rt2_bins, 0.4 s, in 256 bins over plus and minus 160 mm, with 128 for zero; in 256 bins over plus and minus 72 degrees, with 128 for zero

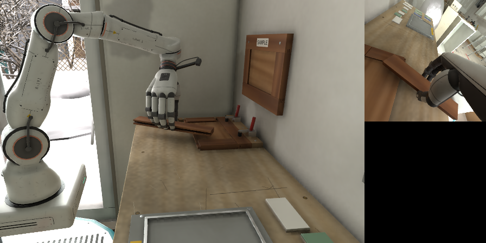R 525 80 63, 6 -3 -100, -40 -92 0, 44, tips 21 33 176, 30 100 178, 5 96 177, -17 93 173, -39 95 155. Camera 383 -781 356, 19 93 -32, 98 -20 0

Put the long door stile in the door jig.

0 134 133 127 128 128 184 201 128 128 128 128 128 128 128 128 128 128 128 128 128 128 128
